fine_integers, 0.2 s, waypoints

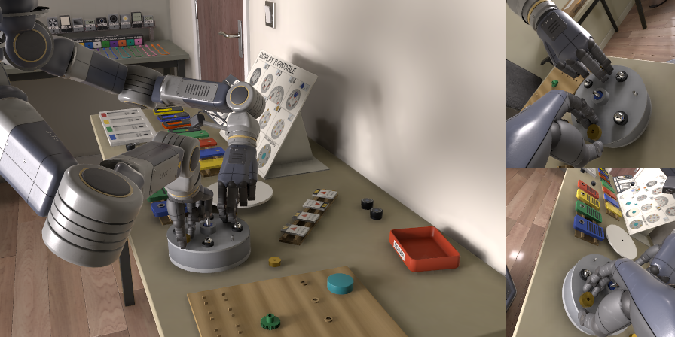R 373 -38 65, -1 -1 -100, 22 98 -1, 25, tips 15 27 124, 24 67 125, 6 68 125, -10 40 60, -21 40 55. L 475 49 65, 0 0 -100, 32 95 0, 26, tips 15 -26 124, 24 -67 125, 6 -67 125, -10 -41 59, -22 -41 53. Base. Camera 344 -1062 596, 15 92 -36, 99 -17 -2
37264,-3778,6512,-3460,-31171,126,2547,1506,2701,12367,2379,6735,12497,591,6760,12494,-967,3985,5987,-2140,3982,5495,47493,4909,6481,-5155,-30943,-19,2605,1457,-2618,12428,2396,-6749,12548,612,-6697,12502,-1027,-4112,5903,-2227,-4071,5344,0,0,0

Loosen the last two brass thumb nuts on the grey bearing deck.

37171,-3747,6463,-8682,-30112,112,2660,1519,2674,12371,2388,6749,12496,588,6751,12489,-967,3985,6187,-2098,3989,5636,47497,4812,6518,-10347,-29697,-18,2662,1452,-2641,12435,2389,-6717,12549,610,-6732,12500,-1027,-4012,6403,-2125,-4072,5604,5,-7,-1
